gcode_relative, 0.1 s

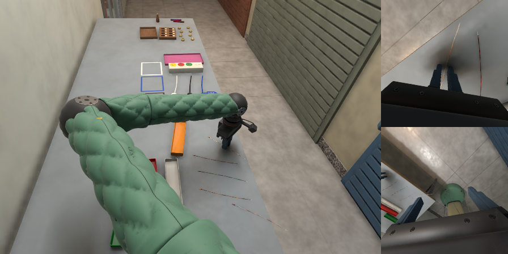R 641 31 371, 0 0 -100, 0 -100 0, 110. L 726 474 12, 0 0 -100, -98 22 0, 15. Camera 34 334 751, 66 29 -69, 45 -89 5

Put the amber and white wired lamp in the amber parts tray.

T2 G91 G1 X0.0 Y-0.5 Z0.0 A0.0 B0.0 C0.0 S8.3
